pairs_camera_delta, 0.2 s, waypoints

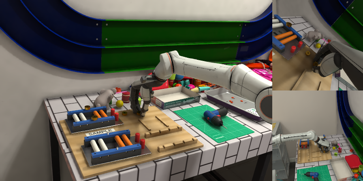R 16 90 1147, -8 92 37, -58 -35 74, 18, tips 21 44 177, 34 85 178, 9 82 178, -14 57 94, -31 55 84. Camera 539, 7 -93 -37

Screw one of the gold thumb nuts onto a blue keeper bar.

position x=+0 y=+1 z=+1 rotation rx=+0.0 ry=+0.2 rz=-0.4 grip=-16 thumb thumb_x=+1 thumb_y=+10 thumb_z=-3 index index_x=-1 index_y=-2 index_z=-1 middle middle_x=-1 middle_y=-5 middle_z=-2 ring ring_x=+0 ring_y=+0 ring_z=-1 little little_x=+1 little_y=+0 little_z=-1
